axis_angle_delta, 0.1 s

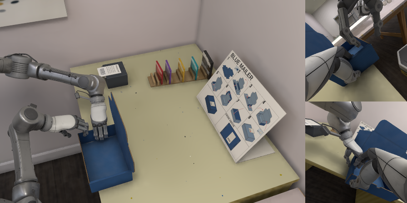R 493 122 93, 23 13 -97, 97 -7 22, 49, tips 13 18 134, 25 83 135, 6 84 135, -11 84 131. L 585 128 23, -3 -22 -98, 11 97 -22, 3, tips 17 -43 132, 25 -63 135, 6 -62 133, -11 -60 130. Base. Camera 534 -736 1074, 23 67 -71, 95 -32 1

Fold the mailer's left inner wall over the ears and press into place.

right position: -0.1 -0.1 0.0; rotation: 0.36 0.64 0.68 0.1; gripper: 4.9; thumb: 0.0 0.0 0.0; index: 0.1 0.0 0.0; middle: 0.0 0.0 0.0; ring: 0.0 0.0 0.0
left position: -0.1 0.0 -0.3; rotation: -0.76 0.61 0.21 0.1; gripper: 0.0; thumb: -0.8 -2.2 -1.0; index: -0.4 1.6 -0.7; middle: 0.0 0.9 -0.5; ring: 0.0 0.3 -0.1
base: 0.0 0.0 0.0
